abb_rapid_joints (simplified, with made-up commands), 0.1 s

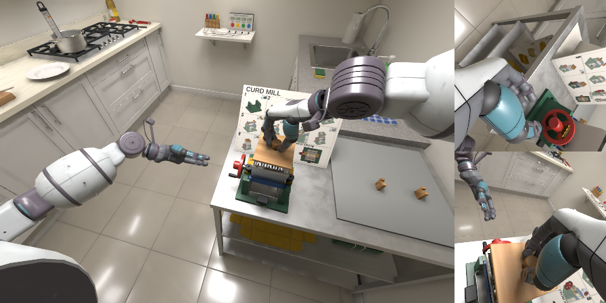R joints 110 55 -105 132 67 -53 45, 510 -71 1151, 0 0 -100, 74 68 0, 19, tips 21 38 153, 34 75 154, 9 79 155. L joints 17 56 -26 109 104 -53 80, 534 180 994, -11 -99 -1, -50 5 87, 38, tips 21 -29 153, 34 -87 155, 9 -87 155. Torso joints 567. Base. Camera 106 14 1545, 66 11 -75, 16 -99 0
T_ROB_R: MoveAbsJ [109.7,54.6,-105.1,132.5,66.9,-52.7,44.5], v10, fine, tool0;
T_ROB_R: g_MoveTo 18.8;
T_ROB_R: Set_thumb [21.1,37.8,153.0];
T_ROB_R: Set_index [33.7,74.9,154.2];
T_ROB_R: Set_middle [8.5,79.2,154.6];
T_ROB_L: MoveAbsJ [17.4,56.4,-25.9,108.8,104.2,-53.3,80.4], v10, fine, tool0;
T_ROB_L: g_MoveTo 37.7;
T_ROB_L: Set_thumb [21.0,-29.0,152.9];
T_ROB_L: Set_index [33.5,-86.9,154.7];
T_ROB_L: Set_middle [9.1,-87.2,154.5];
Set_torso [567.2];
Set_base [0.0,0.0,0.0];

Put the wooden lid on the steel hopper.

T_ROB_R: MoveAbsJ [109.0,54.7,-105.3,132.2,66.7,-52.2,44.4], v50, fine, tool0;
T_ROB_R: g_MoveTo 4.2;
T_ROB_R: Set_thumb [21.7,56.9,147.0];
T_ROB_R: Set_index [32.0,66.3,151.3];
T_ROB_R: Set_middle [8.2,67.1,149.6];
T_ROB_L: MoveAbsJ [17.2,56.4,-25.9,108.8,104.3,-53.3,80.3], v30, fine, tool0;
T_ROB_L: g_MoveTo 37.9;
T_ROB_L: Set_thumb [21.2,-28.2,153.4];
T_ROB_L: Set_middle [9.1,-87.3,154.5];
Set_torso [568.1];
